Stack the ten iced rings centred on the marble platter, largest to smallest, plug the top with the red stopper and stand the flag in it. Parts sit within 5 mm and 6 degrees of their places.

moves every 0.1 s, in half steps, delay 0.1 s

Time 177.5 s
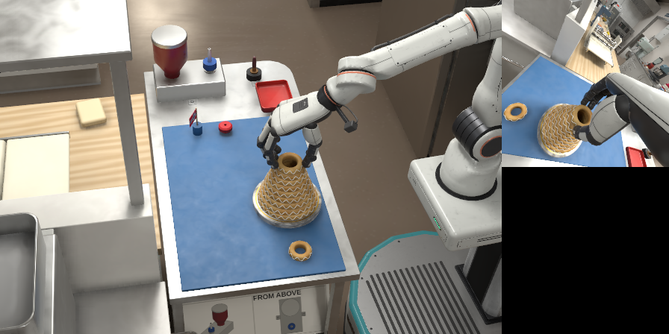C545 R527821576499600500400499502055t521526677i530602679m505603678r482596672l461598655e657740613

hold
hold
hold
R501500502
R500500504
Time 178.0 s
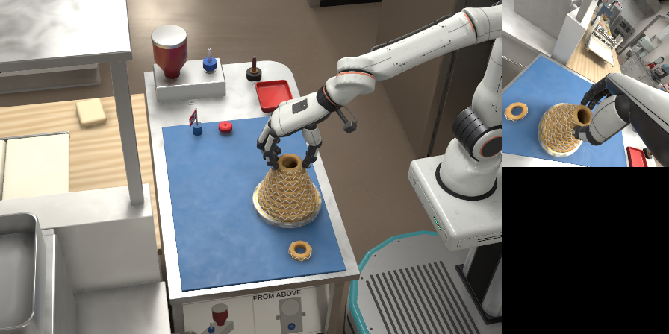C545 R527821576499600500400499502055t521526677i530602679m505603678r482596672l461598655e657740613

hold
R501500502
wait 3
Rt501510499i500493499m500497500
Rt499500500i500499500m500499500
Rt500499500i500501500m500501500r500501500l500501500
Rt500499500i500502500m500502500r500502500l500502500
Rt500499500i500502500m500503500r500503500l500503500
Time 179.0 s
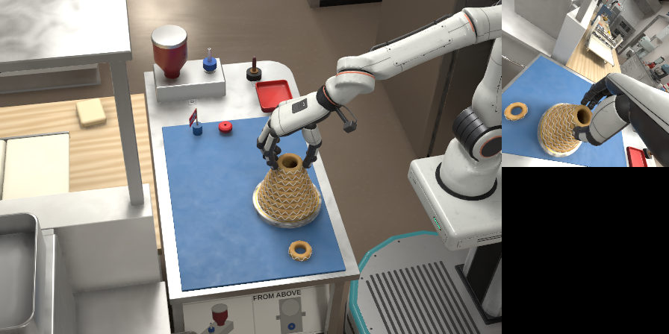C545 R527821576499600500400499502060t521523677i530604679m505604678r482597673l461599655e657740613

Rt500498500i500503500m500503500r500504500l500504500
Rt500493499i500510499m500508499r500513500l500513500
Rt500490499i500512499m500510499r500515500l501514500
Rt500495500i500509500m500508500r500515500
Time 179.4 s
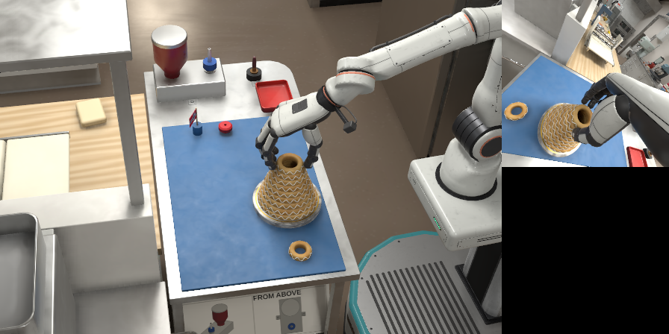C545 R527822576499600500400499502078t521515676i530615678m505614677r482611673l462613655e657740613

Rt500499500i500503500r500508500l500507500
Rt500502500l499505500
Rt500502500
hold
hold
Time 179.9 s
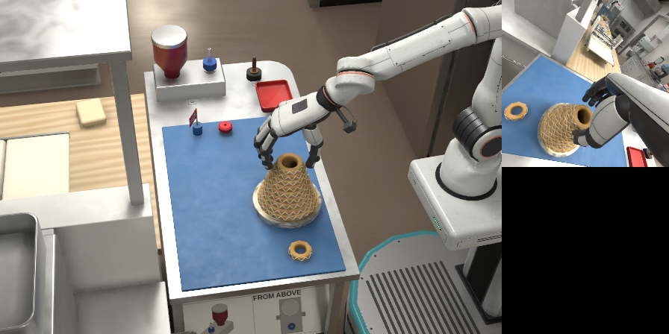C545 R527822576499600500400499502078t521516676i530616678m505616678r482617673l461619655e657740613

R502482499t500501500r500496500l500496500
R502464492t500506500i500497500m501499500
R506466466500498500500t500503500i500498500m501498500r500498500l500498500
R511484438500494500500t500503500m500499500r500499500l500499500
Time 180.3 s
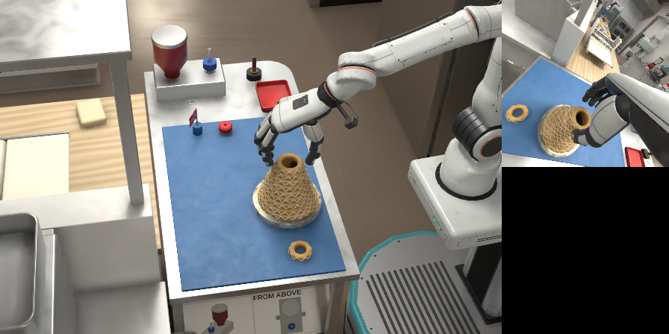C545 R528816571499600500400499501073t521520677i530614678m506615678r482613673l461616655e657740613

R513502414500490500500t501509499i500495499m500496499r500499500
R515518406500486500500t500501500i500499500m500499500
R516536403498484501500t500507500i500496500m500497500
R515548410497484499500t499496501i500500501m500499501
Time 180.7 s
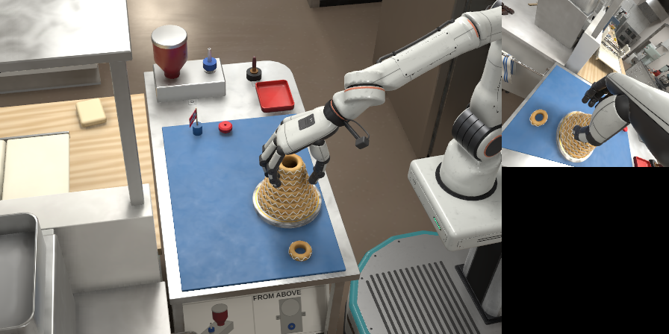C545 R530820553498600501400498492067t522524676i530612678m506613678r482613673l461615655e653740611

R515564422497488499500t500497500m500499500
R512578433497490499500i500501500
R509588451
R508592465
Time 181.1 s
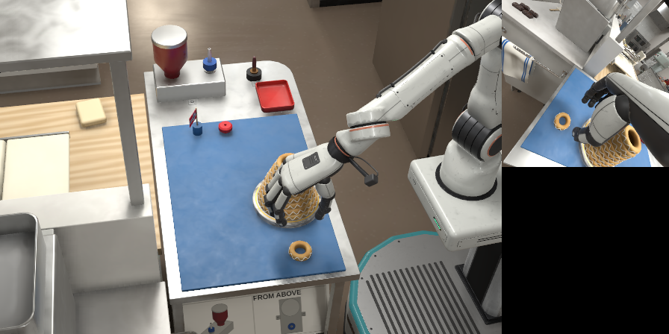C545 R533836538499600501401499485069t521522676i530611678m506612678r482613673l461615655e645741605

R506578483
R503558494
R503532501
hold
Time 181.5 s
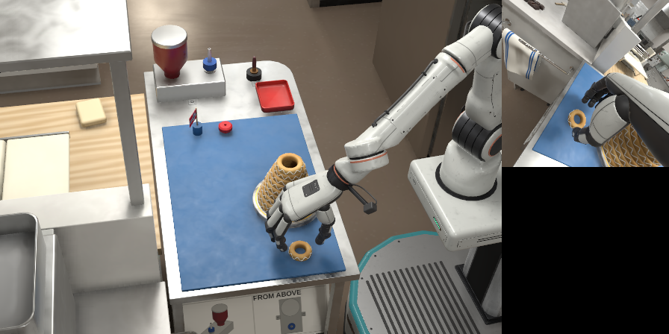C545 R534850535499600500401499485069t521521676i530612678m506612678r482613673l461615655e641742601

hold
hold
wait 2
R499498503
hold
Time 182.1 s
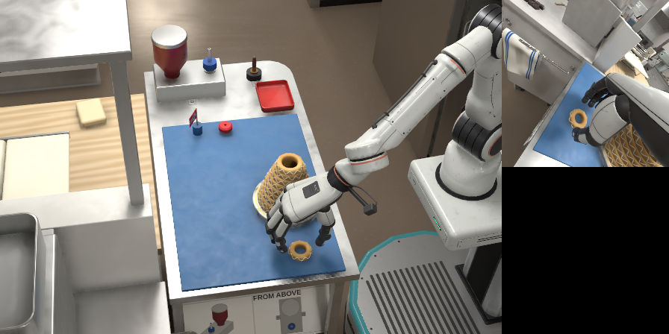C545 R534849535499600500401499485069t521521676i530612678m506612678r482613673l461615655e641742601

hold
hold
R502514503t500505500i500495500m500495500r500495500l500495500
R504530502
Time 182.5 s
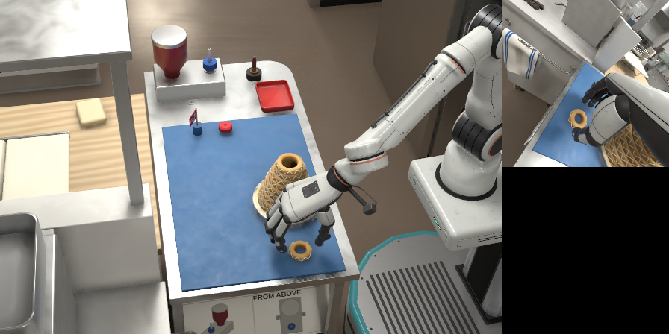C545 R533850535499600500401499485067t521522676i530611678m506611678r482612673l461614655e641742601

R503534501t500505500i500495500m500495500r500495500l500495500
R500522500t500504500i500495500m500495500r500495500l500495500
R502510503i500495500m500495500r500495500l500495500
Rt500503500i500495500m500495500r500495500l500495500
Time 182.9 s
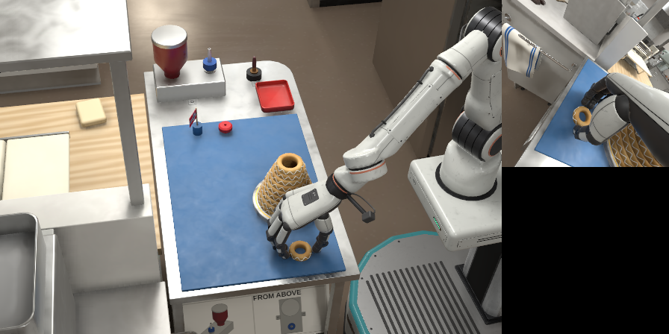C545 R534856535499600500401499485053t522528676i530603678m506603678r482604673l461606655e639743600

Rt500504500i500495500m500495500r500495500l500495500
Ri500495500m500496500r500495500l500495500
Rt500504500i500495500m500495500r500495500l500495500
Rt499500500i500499500m500501500r500495500l500495500
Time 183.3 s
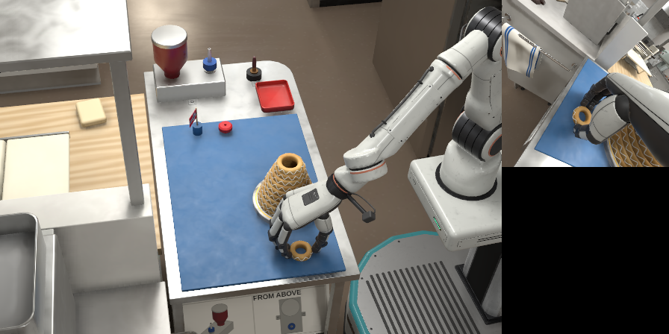C545 R534856535499600500401499485048t522529677i530598678m506599678r482598673l461601655e639743600

R501500502t500507499i500497499m500499499r500496500
Rt501515497i500494498m500498499
Rt501520496i499491498m500495499
hold
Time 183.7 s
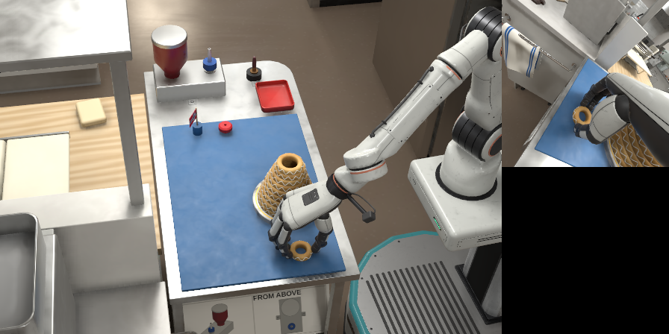C545 R534856535499600500401499485045t522532676i530598678m506599678r482594673l461597655e639743600

Ri499490498m500494499r500499500l500498500
Rt502517497i500489498m500493499r500498500
Rm500493498
Ri500489498
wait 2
R501478502
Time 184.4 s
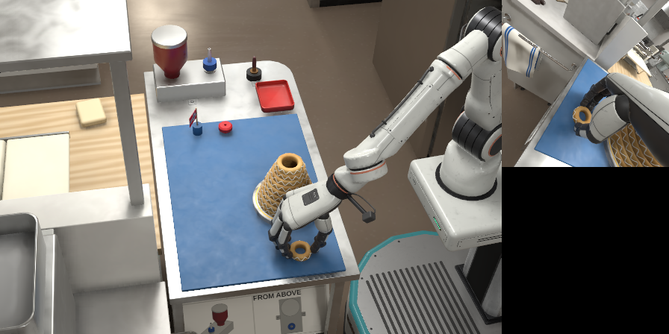C545 R534856535499600500401499485044t522533676i530597678m505598678r482592673l461596655e639743600

R500454504
R500424507500502500500
R498406513500504500500
R497398523500506500500
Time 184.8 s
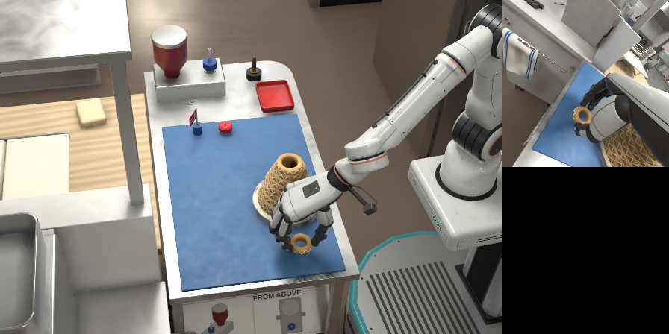C545 R533844536499600500401499486044t522533676i530597678m505598678r482592673l461595655e644741604

R495394535500508500500
R494402550500510500500
R490408566500512500500
R489426580502510499500
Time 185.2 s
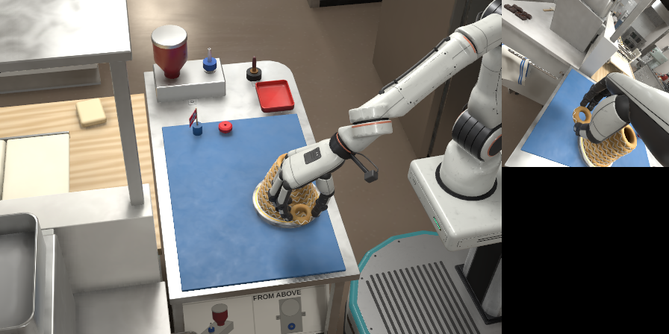C545 R532823544498600499400498493044t522533676i530597678m505598678r482592673l461595655e651740610

R486444591502510499500
R484464601502510499500
R485480606502508499500
R488504592502506499500
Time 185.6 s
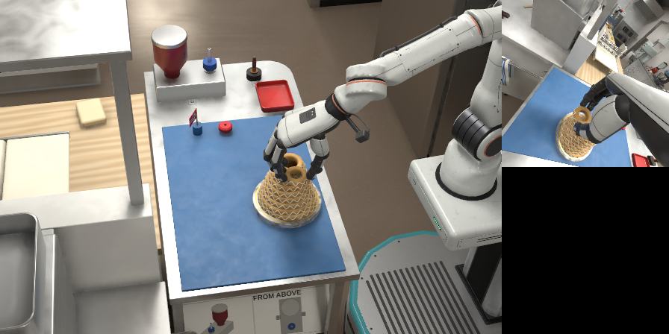C545 R529813564499600499400499500044t522533676i530597678m505598678r482592673l461595655e657740613

R492520569
R495528540503502501500
R499522514
R501512502
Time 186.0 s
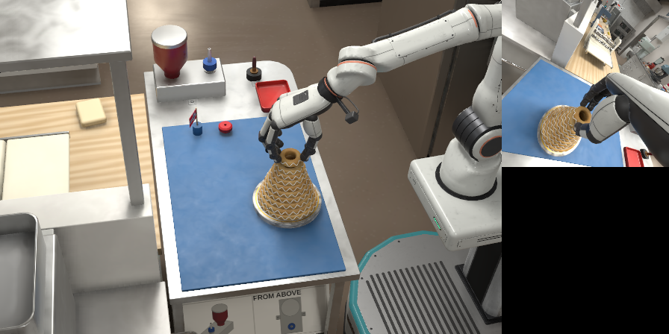C545 R527817576499600499400499502044t522533676i530597678m505598678r482592673l461595655e658740613

R500504500
hold
hold
Rt500509498i500495499m500497499
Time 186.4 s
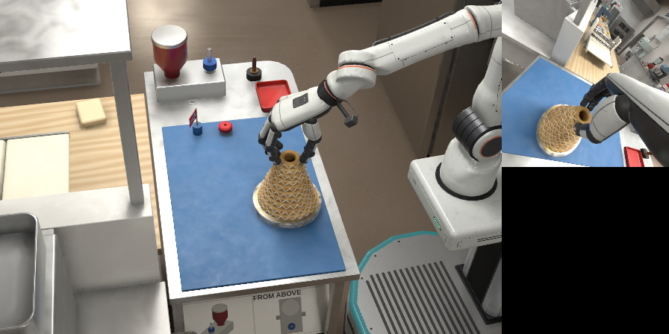C545 R527818576499600500400499502044t522532676i530597678m505599678r482592673l461595655e658740613

Rt500499500i500499500m500499500
Ri500501500m500501500r500501500l500501500
Rt500499500i500502500m500502500r500502500l500502500
Rt500499500i500503500m500503500r500503500l500503500
Rt500498500i500503500m500503500r500504500l500504500
R501500502t500492500i500509500m500508500r500513500l500513500
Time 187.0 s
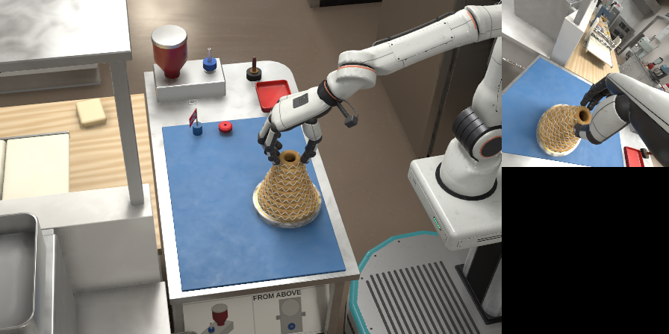C545 R527818576499600500400499502050t522530677i530601678m505602678r482595673l461598655e658740613

Rt500490500i500510500m500509500r500513500l500515500
Rt500494500r500513500l500512500
hold
Rt500501500
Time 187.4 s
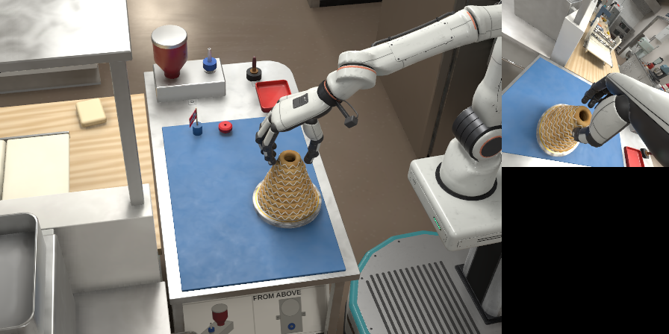C545 R527818576499600500400499502068t522521677i530610678m505610678r482611673l460614655e658740613

hold
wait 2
R500480504t500506500i499494500m500495500r500495500l501495500
R495464512
R483466531m500495500r500495500
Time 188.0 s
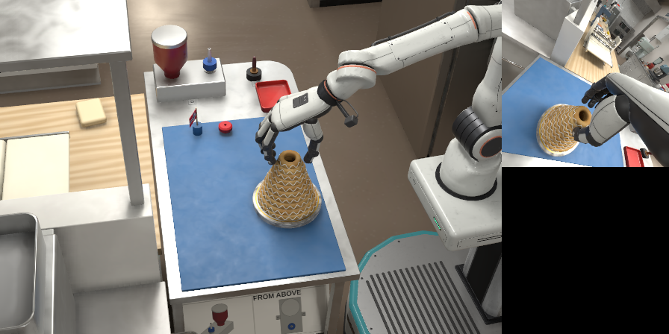C545 R527815577499600500400499502062t522525677i530608678m505608678r482609673l461611655e659740613

R472484551m500499500r500497500l500498500
R459500570t500507499i500496499m500498499
R453512583500502500500t499500500i500499500m500499500
R450520586500506500500t499500500
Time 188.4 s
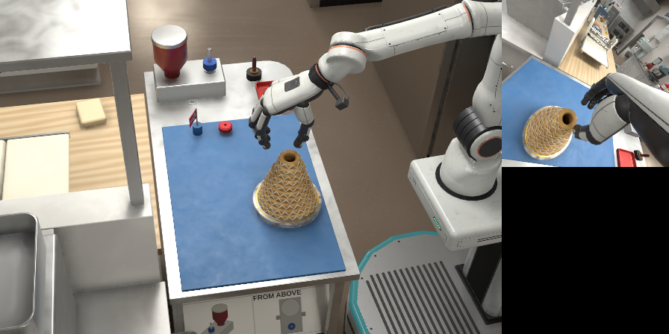C545 R518813591499600500400499502051t522531676i529602678m505604678r482605673l461608655e653740612

R450526586501512502500t500498500
R455526582501520502500t500499500
R458528575501526502500
R460528571502530503500
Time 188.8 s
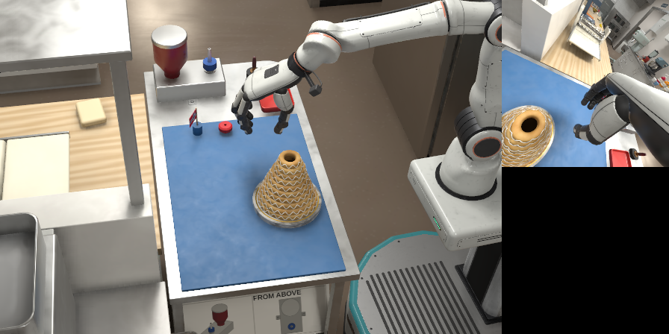C545 R507819609500600499401500516054t521529676i529604678m505604678r482605673l461608655e643741612

R463530568502532503500
R462528563502532503500
R462530563503532501500
R465532559503532501500
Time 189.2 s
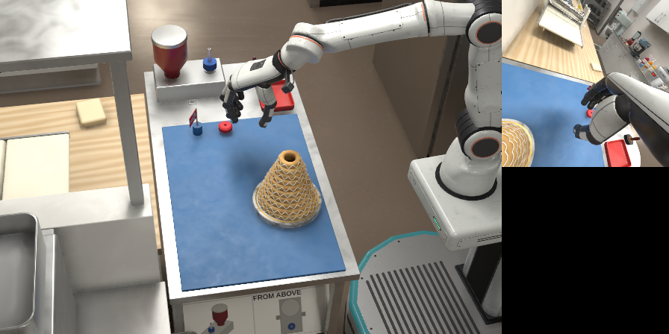C545 R500825621499600499407500536054t521529676i529604678m505604678r482605673l461608655e633743613

R466536561503532501500
R464540562504530502500
R462544563502530503500
R465552559501526502500
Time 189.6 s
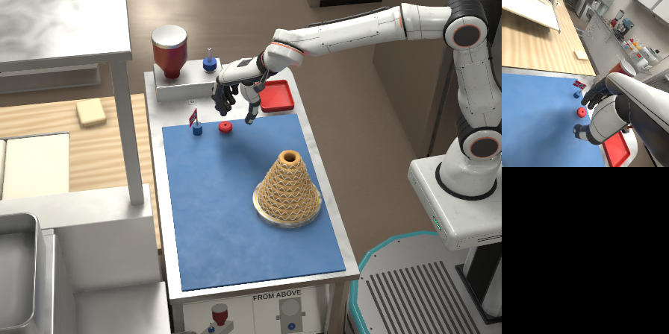C545 R492834635500600500417500556054t521529676i529604678m505604678r482605673l461608655e621747614

R468560557503520501500
R479556540504510502500
R488544523
R497522506
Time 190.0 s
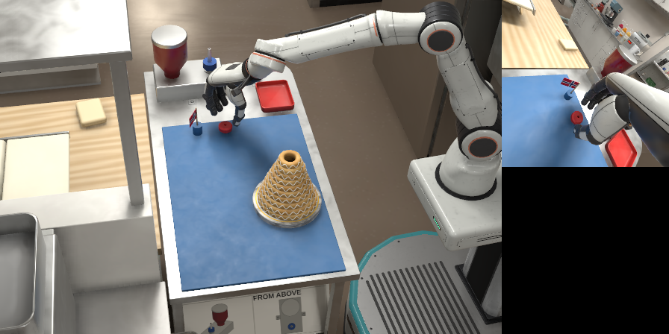C545 R485846646500600500425500566054t521529676i529604678m505604678r482605673l461608655e612752617

R500508500
hold
hold
hold
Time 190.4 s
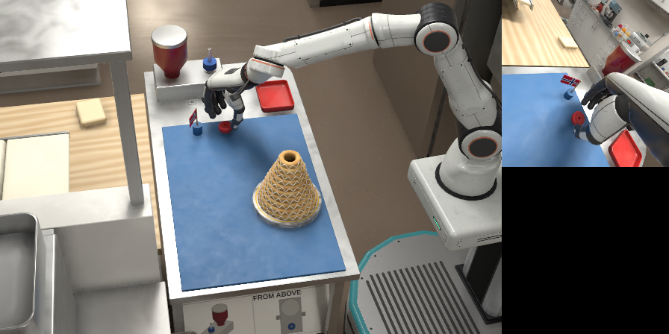C545 R485848646499600501425499566054t521529676i529604678m505604678r482605673l461608655e611752617

hold
R503496498
hold
hold
R502498499
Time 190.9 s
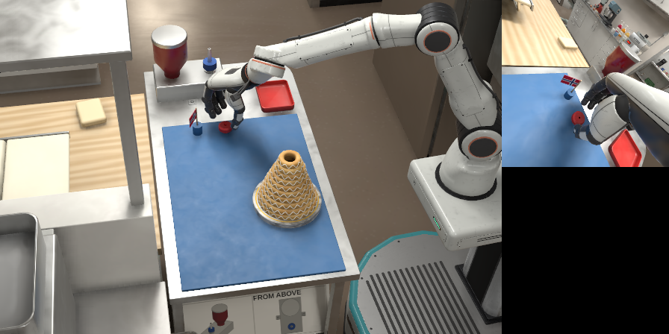C545 R485848646499600501425498566054t521529676i529604678m505604678r482605673l461608655e612752617

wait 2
R502516499t500504500i500494500m500495500r500495500l500496500
R502532499
R502534499t500504500i500494500m500495500r500495500l500496500
R502522499t500504500i500494500m500495500r500495500l500495500
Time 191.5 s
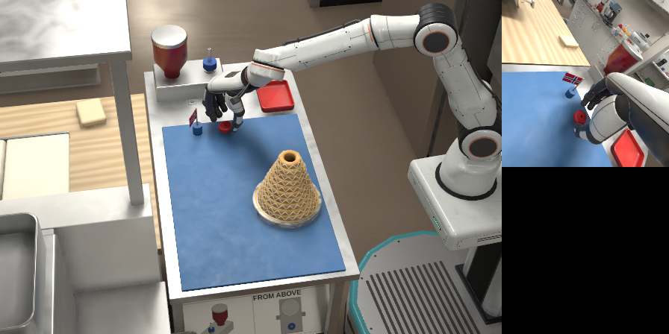C545 R485852646499600501425499566046t521532676i529598678m505600678r482600673l461604655e610753617

R504512500i500494500m500495500r500495500
Rt500504500i500493500m500495500r500495500l500495500
Rt500504500i500493500m500495500r500495500l500495500
Rt500504500i500493500m500495500r500495500l500495500
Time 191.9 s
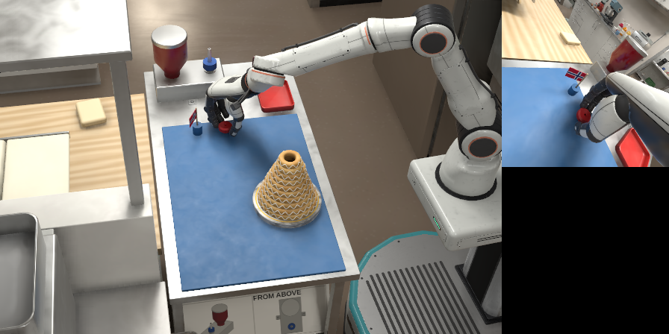C545 R485855646499600501425498566035t521536676i529591679m505594678r482594673l461599655e610753617

Rt500499500i500498499m500495500r500495500l500495500
Rt500499500m500494500r500495500l500495500
Rt500504500i500496499m500499500r500493500l500493500
Rt501511498i500493499m500500499r500493500l500492500
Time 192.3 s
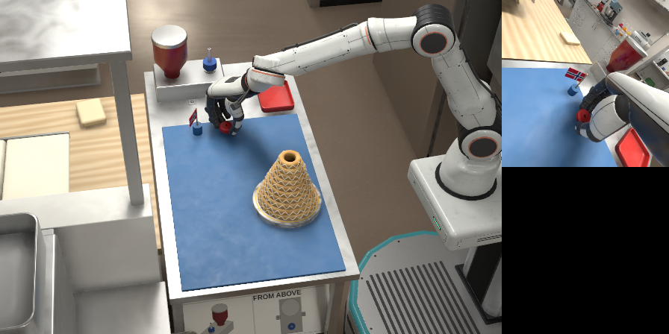C545 R485855646499600501425498566032t521535677i529588678m505588679r482588673l461592655e610753617

Rt501512498i500493499
R500498500t501512497i500493498m500498498r500498500
Ri500492498
Rm500497499
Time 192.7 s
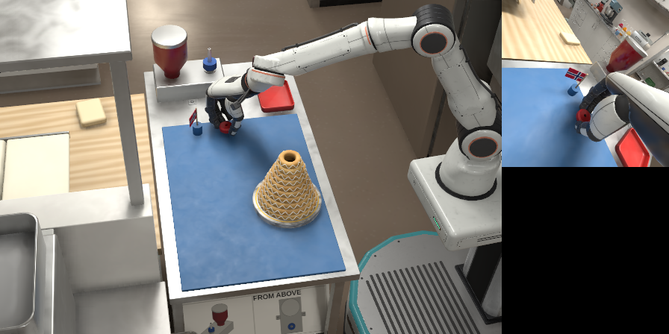C545 R485855646499600501425498566029t521538676i530587679m505590678r482582673l461585655e609753617

Rt501511498i499491498
hold
Rt501512498i499491497
hold
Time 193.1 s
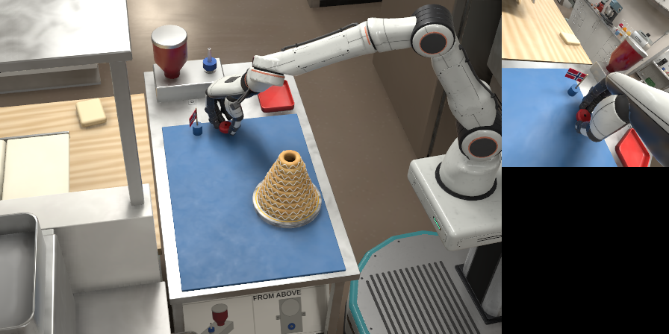C545 R485855646499600501425498566029t521538677i530587679m505590678r482582673l461585655e609753617

R503496498t502513497
R504478495m501497499
R509456488i500491497
R521440469500498500500t502514497i499490497
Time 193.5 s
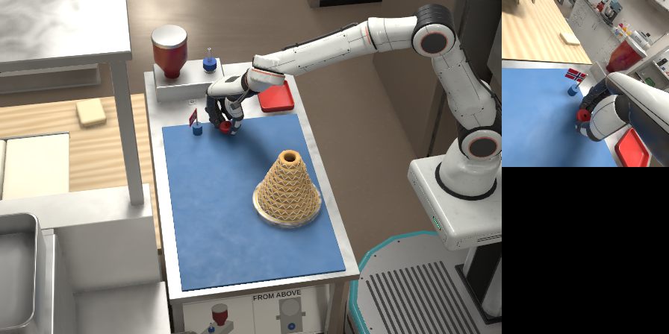C545 R485852645499600501425498566029t521538677i530587678m506590678r482582673l461585655e612752616

R533432449500494500500m500496499
R540432433500490500500t502515497i499489497
R543436427499488498500
R546440423499486498500
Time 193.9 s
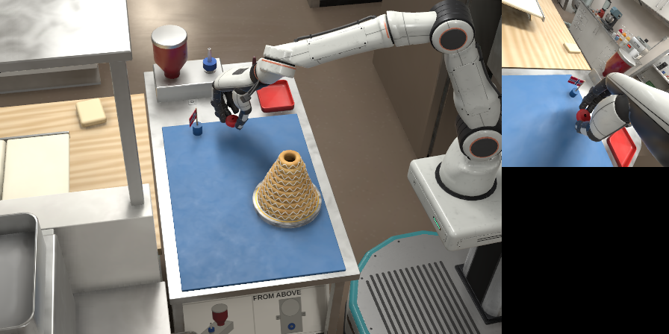C545 R492838633498600501422497562029t521538677i530587679m506590678r482582673l461585655e624746612

R547442425499484498500
R548444424498482497500
R549446421498482497500
R548448419499482498500
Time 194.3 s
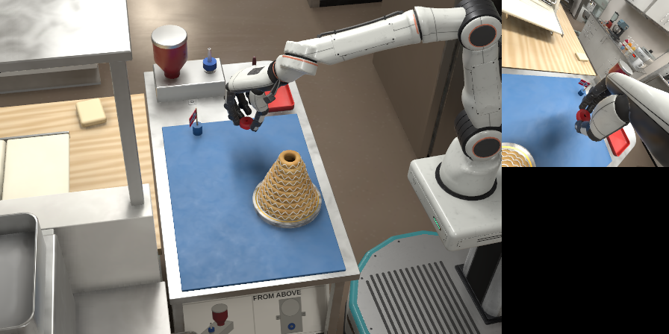C545 R502826617498600501415498552029t521538677i530587679m506590678r482582673l461585655e637742610

R548450419499484498500
R550452418498484497500
R550454418498484497500
R550458418496484498500
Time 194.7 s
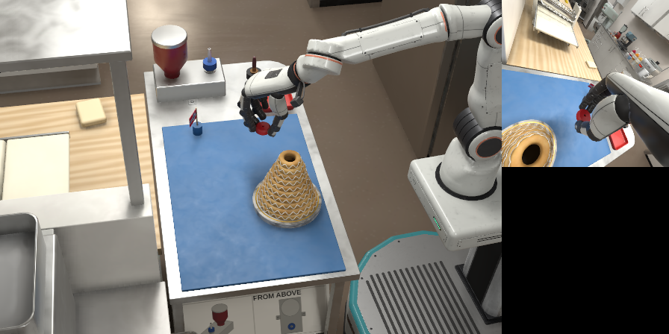C545 R513815599498600501409497541029t521538677i530587679m506590678r482582673l461585655e648740610

R549462416497486499500
R547472422499490498500
R542484432498494497500
R529506454
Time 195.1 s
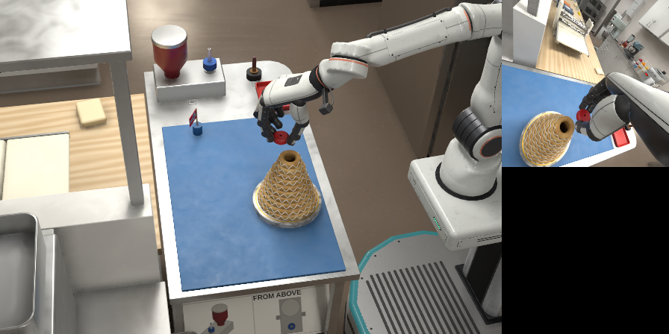C545 R524808580498600501406497533029t521538677i530587679m506590678r482582673l461585655e654740612

R516522475
R506520490
hold
hold
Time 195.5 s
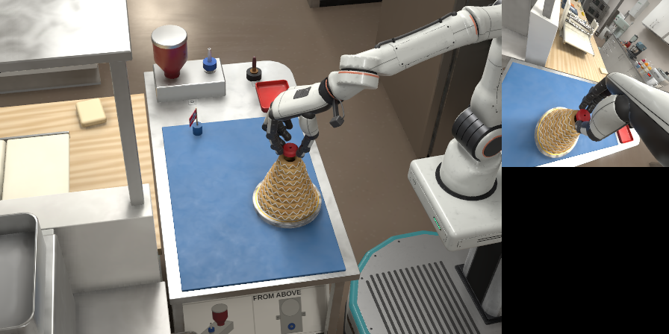C545 R526811576499600501406498533029t521538677i530587679m506590678r482582673l461585655e654740612

hold
hold
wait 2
R500500504
hold
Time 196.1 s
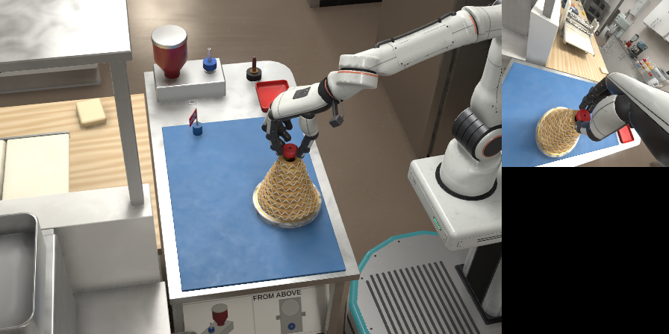C545 R526811576499600500405499533029t521538677i530587679m506590678r482582673l461585655e654740612

hold
hold
R503500501
R503502501
R502504499
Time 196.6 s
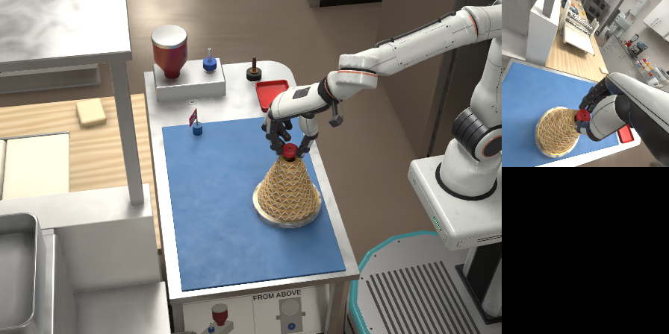C545 R526811577499600500405499533029t521538677i530587679m506590678r482582673l461585655e654740612

R502506499
R503508501
R501508502
R501508502
